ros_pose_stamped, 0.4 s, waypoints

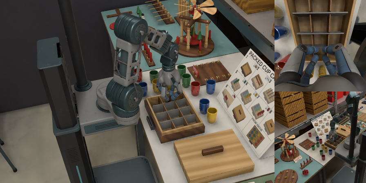R 330 -3 100, 0 0 -100, -71 70 0, 23, tips 0 -20 157, 21 0 157, 0 21 157, -20 0 157. Base. Camera -40 -1197 1142, 14 77 -63, 97 -24 -7
pose: {position: {x: 0.3303, y: -0.0029, z: 0.1000}, orientation: {x: 0.387, y: -0.922, z: -0.001, w: 0.002}}
gripper: {position: 0.0225}
thumb: {thumb_x: 0.0000, thumb_y: -0.0204, thumb_z: 0.1575}
index: {index_x: 0.0209, index_y: 0.0000, index_z: 0.1572}
middle: {middle_x: 0.0000, middle_y: 0.0211, middle_z: 0.1575}
ring: {ring_x: -0.0204, ring_y: 0.0000, ring_z: 0.1574}
base: {forward: 0.0000, left: 0.0000, turn_left: 0.000}

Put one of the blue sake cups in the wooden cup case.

pose: {position: {x: 0.3854, y: -0.0243, z: 0.1238}, orientation: {x: 0.387, y: -0.922, z: -0.001, w: 0.002}}
gripper: {position: 0.0639}
thumb: {thumb_x: 0.0000, thumb_y: -0.0414, thumb_z: 0.1575}
index: {index_x: 0.0419, index_y: 0.0000, index_z: 0.1572}
middle: {middle_x: 0.0000, middle_y: 0.0411, middle_z: 0.1575}
ring: {ring_x: -0.0414, ring_y: 0.0000, ring_z: 0.1574}
